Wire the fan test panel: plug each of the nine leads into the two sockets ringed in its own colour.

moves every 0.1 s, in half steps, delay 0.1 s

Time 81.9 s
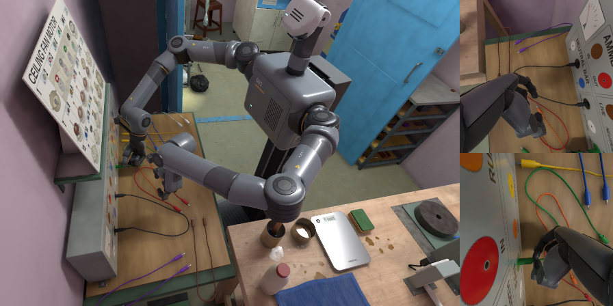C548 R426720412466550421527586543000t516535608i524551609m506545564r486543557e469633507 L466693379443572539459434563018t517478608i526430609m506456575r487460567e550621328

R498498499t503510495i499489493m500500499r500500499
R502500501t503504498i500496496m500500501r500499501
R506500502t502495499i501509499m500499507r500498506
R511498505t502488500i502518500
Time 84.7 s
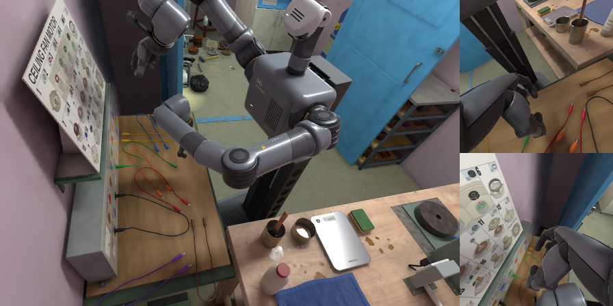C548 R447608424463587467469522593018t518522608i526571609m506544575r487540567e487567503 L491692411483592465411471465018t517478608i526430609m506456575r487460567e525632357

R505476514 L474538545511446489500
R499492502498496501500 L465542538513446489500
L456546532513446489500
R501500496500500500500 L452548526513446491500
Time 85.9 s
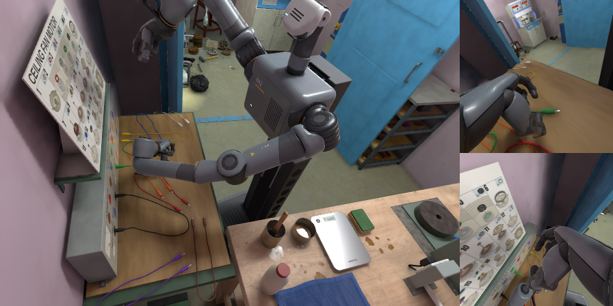C548 R448603426466585460462526589018t518522608i526571609m506544575r487540567e488567508 L466721429524597507503506400018t517478608i526430609m506456575r487460567e529656371

L496510499505482503500
hold
hold
L503520513499498502500t500497500i500503500
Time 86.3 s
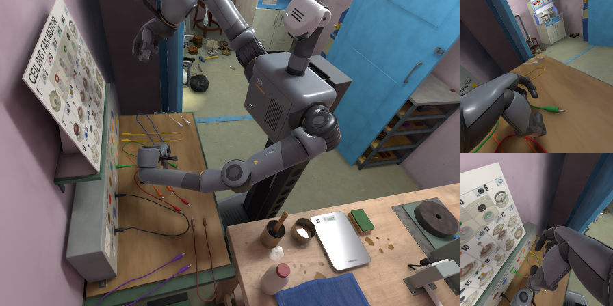C548 R449603426466585460462526589018t518522608i526571609m506544575r487540567e488567508 L465723429522597513514510402018t517478608i526430609m506456575r487460567e532658368

L508540525499496502500t500495500i500505500
R500500500 L506542522500496500500i500505500
L503534511500496500500i500505500
L501524504t500498500i500505500
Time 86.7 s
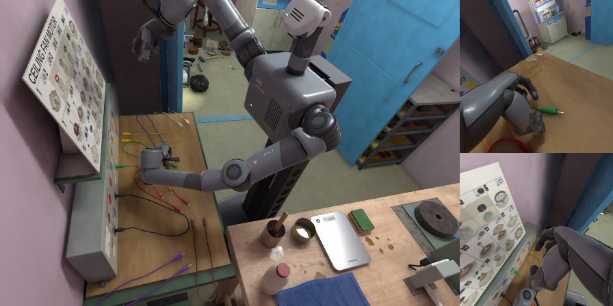C548 R448603426466585460462526589018t518522608i526571609m506544575r487540567e488567508 L466731433521597513517510402011t517473608i526435609m506456575r487460567e532661373

L500516500t500498500i500505500
L500510500t500498500i500505500
L500506500t500497500i500505500
Lt500497500i500505500
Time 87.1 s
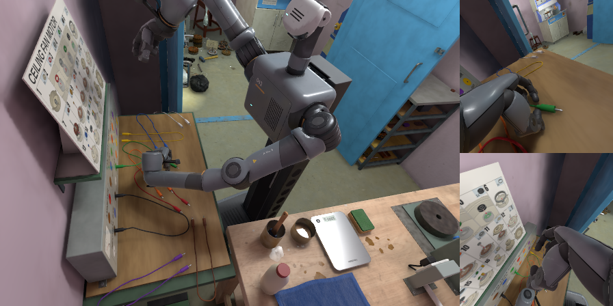C548 R449603426466585460462526589018t518522608i526571609m506544575r487540567e488567508 L466733433521597513518510402006t518471607i525441609m506456575r487460567e532662374

Lt499497500i499505500
Lt499496500i499505500
Li499505500
Lt500495501i500503500
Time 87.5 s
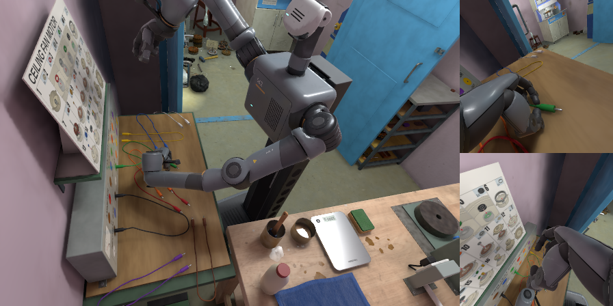C548 R449603426466585460462526589018t518522608i526571609m506544575r487540567e488567508 L466733433521597513518509402000t518469607i524447609m506456575r487460567e532662374

Lt499495500i500500499
L501502502t500497499i500503498m500500499
L501500504t500494497i499507496m500500497r500500498
L501492502t501491496i499511494r500500497
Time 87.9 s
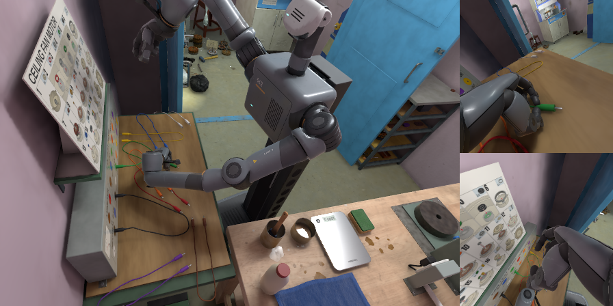C548 R449603426466585460462526589018t518522608i526571609m506544575r487540567e488567508 L466733433521597513518509402000t517467607i524449609m506456575r487460567e532662374

L501480502t501493497i500507496m500500497
L501470498t501496499i500504498m500500497r500500497
L501468498m500500497r500500497
L500480500m500500497r500500497
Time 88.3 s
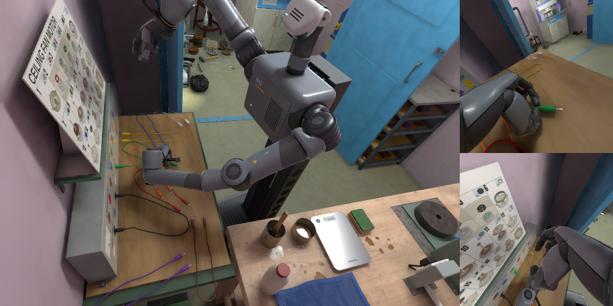C548 R448603426466585460462526589018t518522608i526571609m506544575r487540567e488567508 L466729433521597513518509402000t516466607i524451609m506456570r487460563e532660370

L500492500t501495498m500500497r500500497
hold
hold
L502488501494512498500i500504497m500500499r500499499
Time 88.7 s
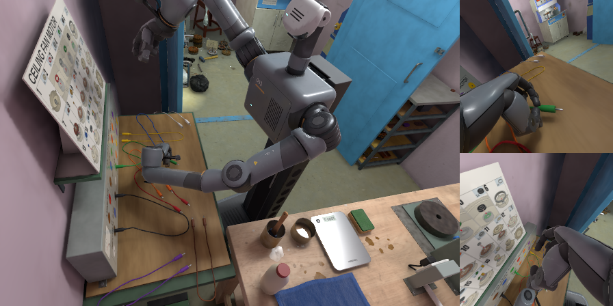C548 R448603426466585460462526589018t518522608i526571609m506544575r487540567e488567508 L466727433521597513518509402000t516466607i524451609m506456567r487460559e532660370

L508474502486528498500
L517462507479542501500r500499500
L527454509477548502500i500505497m500500499r500499500
L534450511474552503500t502494498i500506497r500499499
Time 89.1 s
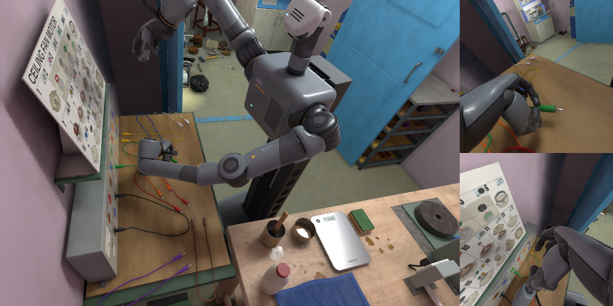C548 R448603426466585460462526589018t518522608i526571609m506544575r487540567e488567508 L468721434522598497495498400000t516466607i524451609m506456566r487458559e526652374

L541448509474554505500i500506496
L545448510475552508500t502492497i500507495
L547450509475552510500
L544452506476552512500t502491497i499508495
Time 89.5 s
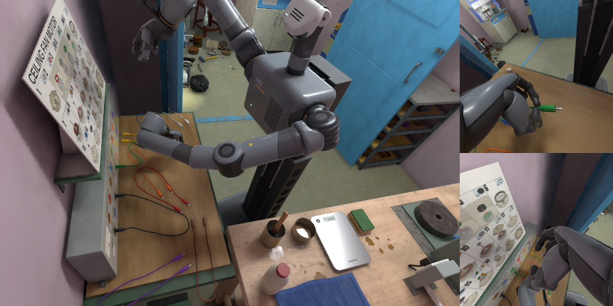C548 R448603426466585460462526589018t518522608i526571609m506544575r487540567e488567508 L477710435511595472458479412000t516466608i524451609m506456566r487458558e522642374

L540454505477552515500t502491496i499508494
L532460502479552515500e489460503
L525464500483554518500t502495498i500506496r500500501e491462502
L514468495486552521500i500505497m500500501r500501502
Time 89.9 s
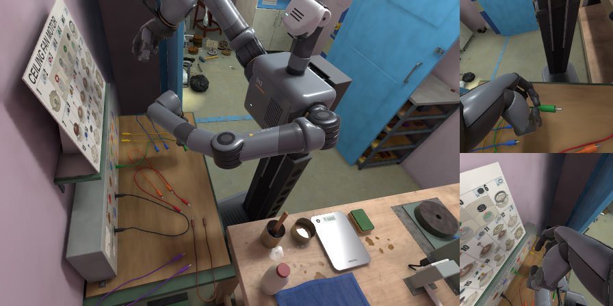C548 R448603426466585460462526589018t518522608i526571609m506544575r487540567e488567508 L483701435485589457432459439000t516465608i524451609m506456566r487458558e519632374

L505472491488550524500m500500502
L491480487489550524500
L479484484491552525500
L468488481495552528500m500500499
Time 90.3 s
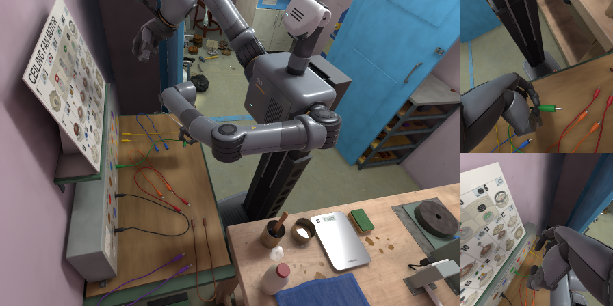C548 R448603426466585460462526589018t518522608i526571609m506544575r487540567e488567508 L482695433453580462423442473000t516465608i524451609m506456568r487459560e518623372

L456494478499552527500r500500499
L445498475501550527500
L433502472505550528500
L423508469509552527500
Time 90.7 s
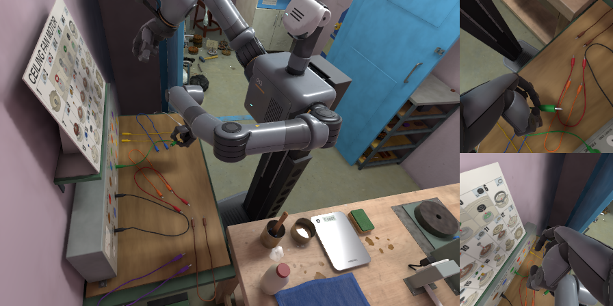C548 R448603426466585460462526589018t518522608i526571609m506544575r487540567e488567508 L470693429427567485432426502000t516465608i524451609m506456567r487459559e521619364

L418510468512552524500
L414512467515552523500r500500501
L411512468519552524500m500500501
L413512469522552520500
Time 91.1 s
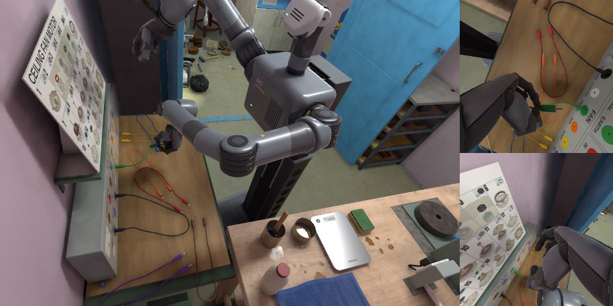C548 R448603426466585460462526589018t518522608i526571609m506544575r487540567e488567508 L452695424417552522451415517000t516465608i524451609m506456566r487459559e526623353

L419510470522550518500t502494498i500506496
L436506477521540516500t502493497
L457502484516530510500i500507495
L477500492509516505500t502492497i499508495m500500499
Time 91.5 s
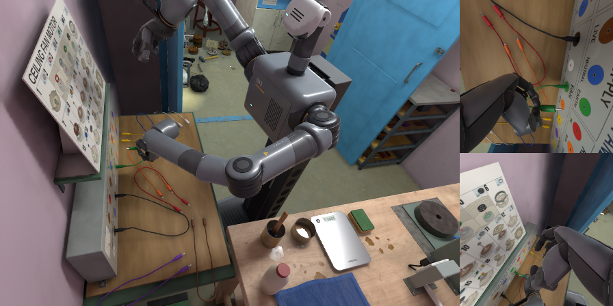C548 R448603426466585460462526589018t518522608i526571609m506544575r487540567e488567508 L437696419425537555467407518000t516465608i524451609m506456567r487459560e531635348

Lt502492496i499508494r500499499
Lt502494497i500507495m500499498r500499498
L502500501501500502500t502495498i500506496m500499498
Li500505496
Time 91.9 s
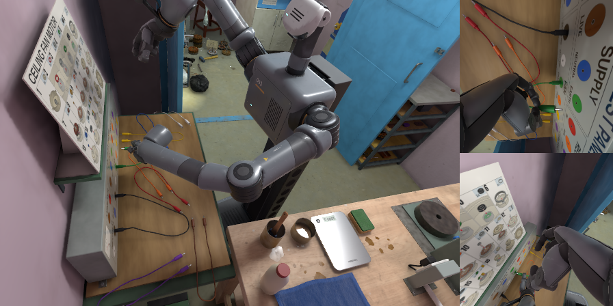C548 R448603426466585460462526589018t518522608i526571609m506544575r487540567e488567508 L435696419427535559469406517000t516465608i524451609m506455566r487458558e532636348

L500500500
L496502501501500498500i500506496
L481512503500498492500
L464522505502494486500
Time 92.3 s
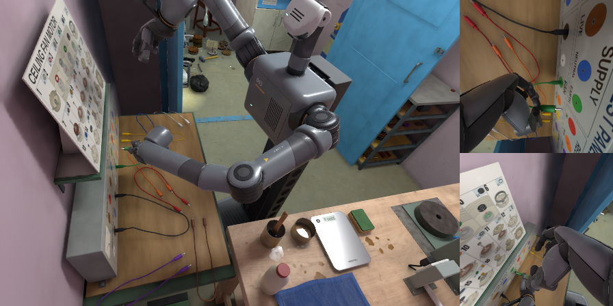C548 R448603426466585460462526589018t518522608i526571609m506544575r487540567e488567508 L434697419427535559469406517000t516465608i524451609m506455565r487458558e531637350

L461516500504494485500
L468506496504494485500t502494498m500500499r500500499
L481500495
L488498497
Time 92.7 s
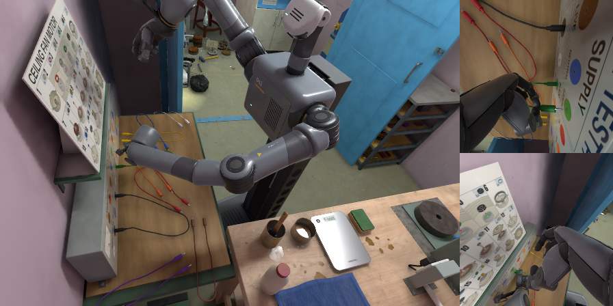C548 R448603426466585460462526589018t518522608i526571609m506544575r487540567e488567508 L427700419429541557458410513000t516465608i524451609m506455564r487458557e527639358

L495498497
L499496496t502495498i500505496
L502492492m500500501r500500501
L504486486
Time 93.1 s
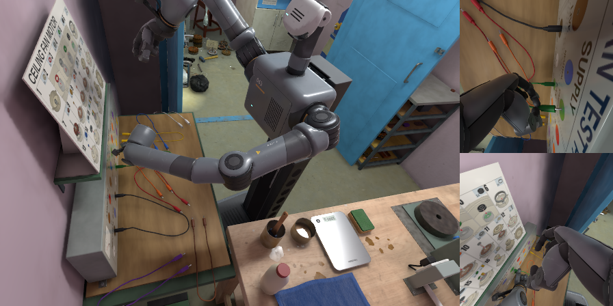C548 R449603426466585460462526589018t518522608i526571609m506544575r487540567e488567508 L426700418429541557458410513000t516465608i524451609m506455564r486458557e527639358

L502482484t502494498i500507496r500499500
L501482482t502493497m500500499
L500488485i499508495r500500499
Lt503492496
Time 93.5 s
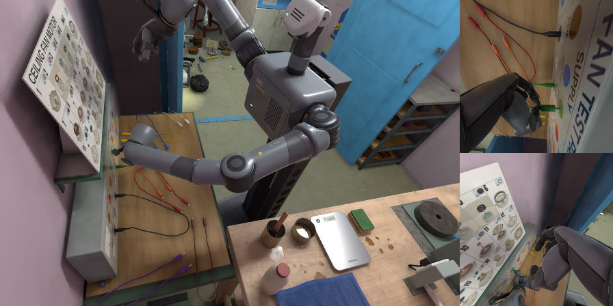C548 R449603426466585460462526589018t518522608i526571609m506544575r487540567e488567508 L427696415429541557458410513000t515465608i524450609m506455564r486457557e528637355

Lt503491496i499509494
Li499510493m500500501r500500501
Lt503490495
Li499511493
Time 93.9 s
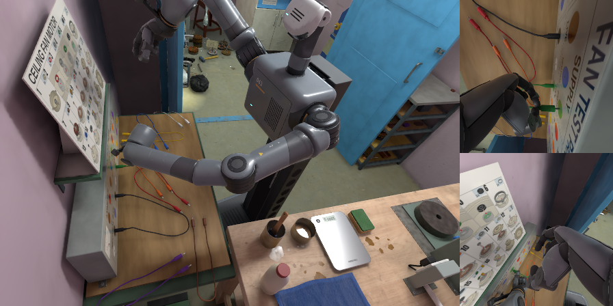C548 R449603426466585460462526589018t518522608i526571609m506544575r487540567e488567508 L427696415429541557458410513000t515465608i524450609m506455564r486457557e528637355

Lt504489495i499511492m500500499r500500499
hold
hold
L487500494
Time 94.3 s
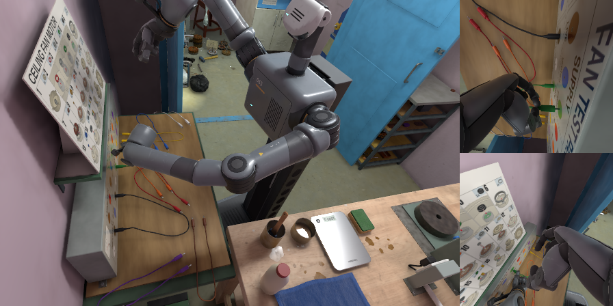C548 R449603426466585460462526589018t518522608i526571609m506544575r487540567e488567508 L427696415429541557458410513000t515465608i524450609m506455564r486457557e528637355

L479500492
L472498488
L468496487
L469496485
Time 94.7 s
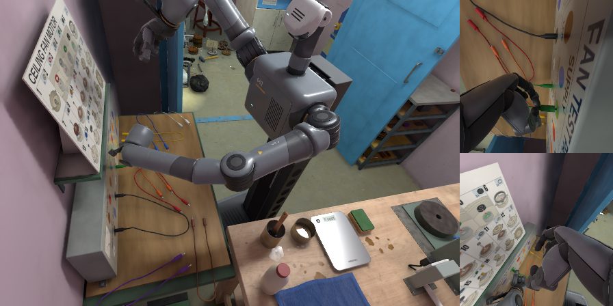C548 R449603427466585460462526589018t518522608i526571609m506544575r487540567e488567508 L425696414430542558458410513000t515464608i524450609m506455563r486457556e526638359

L474498489
hold
hold
L485500494
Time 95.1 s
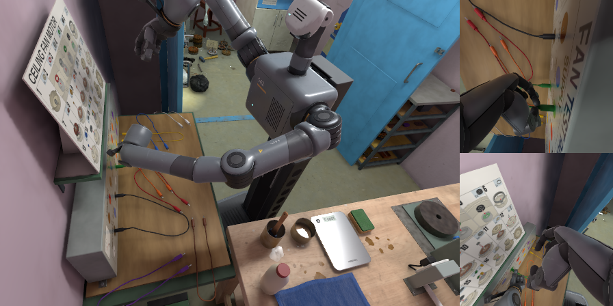C548 R450603427466585460462526589018t518522608i526571609m506544575r487540567e488567508 L425696414430542558457410513000t515464607i524449609m506455563r486457556e526638359

L497500497
L499500498
L498500499502500501500
hold
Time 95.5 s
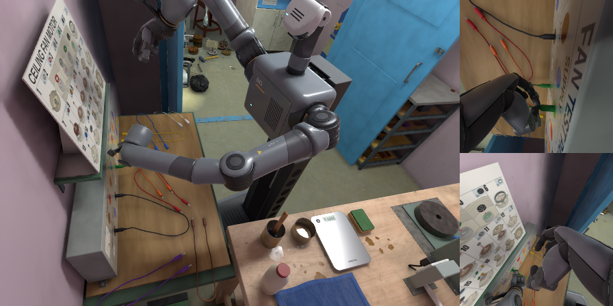C548 R448603426466585460462526589018t518522608i526571609m506544575r487540567e488567508 L425696414429541557458410512000t515464608i524450609m506455563r486457556e527638357

hold
L498500499500500500500
L502500501t504496497i500504496m500501502r500501502
L506498502t503505499i501491499m500500506r500501505
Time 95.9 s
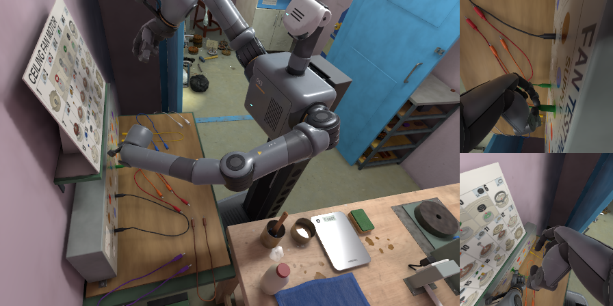C548 R448603426466585460462526589018t518522608i526571609m506544575r487540567e488567508 L425696414429541558458410512000t515464608i524450609m506455564r486457557e527638357

L512498501t502512501i502481500m500502508r500503507
L524496496t501513501i502480501m500501508r500502507
L537492493t500510502i501488501m500500506r500501505
L548486492495498497500t500504499i500496500
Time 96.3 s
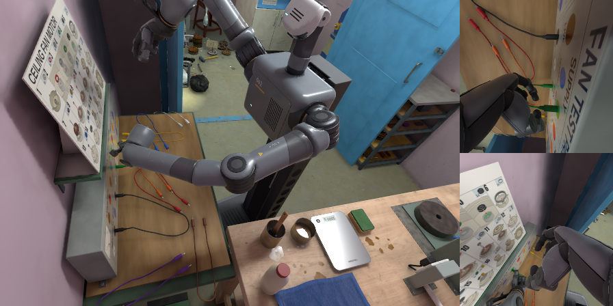C548 R448603426466585460462526589018t518522608i526571609m506544575r487540567e488567508 L428695414429541557458410512015t517476608i526431609m506457573r487460564e529637352

L556478492491498495500
L569468489486496492500r500500501
L583462485480496489500
L589460478478494488500
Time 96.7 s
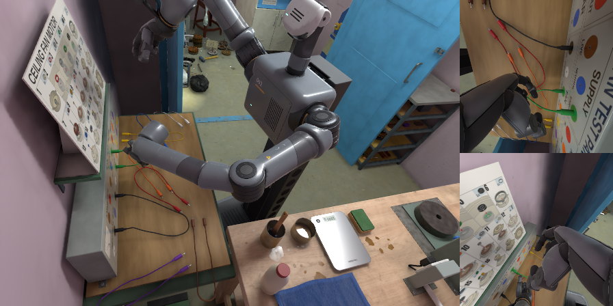C548 R448603426466585460462526589018t518522608i526571609m506544575r487540567e488567508 L442690411429548552454413518018t517478607i526429609m506456575r487460566e534627343

L588458472476494488500
L586458465473494486500
L581458461471494486500
L578458457467492485500
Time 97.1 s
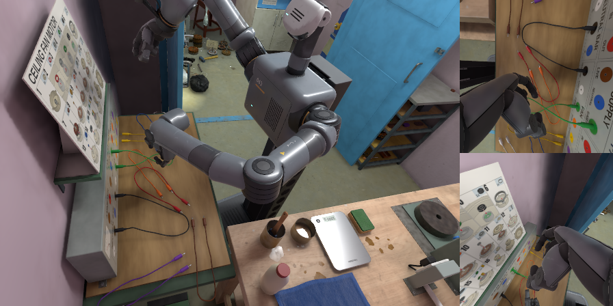C548 R449603426466585460462526589018t518522608i526571609m506544575r487540567e488567508 L461682404432562538446422531018t517478607i526429609m506456575r487460567e540613336

L574458454465492484500
L568458454459492483500
L559462456456492480500
L537474469459492483500
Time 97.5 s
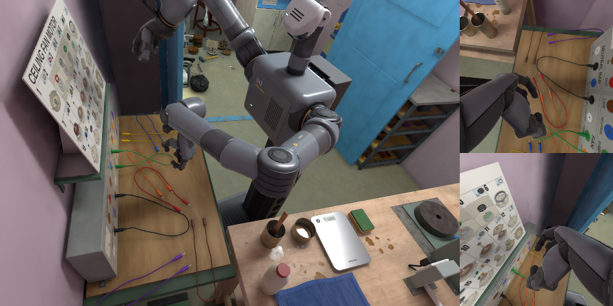C548 R449603426466585460462526589018t518522608i526571609m506544575r487540567e488567508 L477673394438577515436439547019t517478607i526429609m506456575r487460567e542602336

L516488486468494487500
L503496495481496493500
L501498498493498496500
hold
